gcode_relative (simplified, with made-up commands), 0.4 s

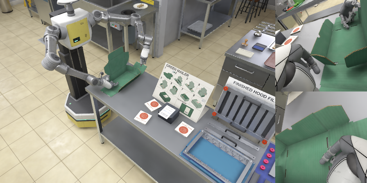R 581 -24 37, -37 89 -25, 77 14 -63, 58, tips 10 -4 133, 18 91 138, 7 48 71, -11 44 61. L 632 279 72, -10 -10 -99, -57 82 -3, 29, tips 15 -19 122, 16 -82 123, 7 -47 80, -11 -43 71. Base. Camera 1723 -946 1245, -50 54 -68, 73 68 -1

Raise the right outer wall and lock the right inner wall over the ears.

T1 G91 G1 X0.3 Y0.1 Z-0.2 A0.0 B0.0 C0.0 S56.4
T1 M100 (middle) 0.0 0.4 1.0
T1 M100 (ring) 0.0 0.3 1.6
T2 G91 G1 X0.3 Y0.3 Z0.5 A0.0 B0.0 C0.0 S28.9
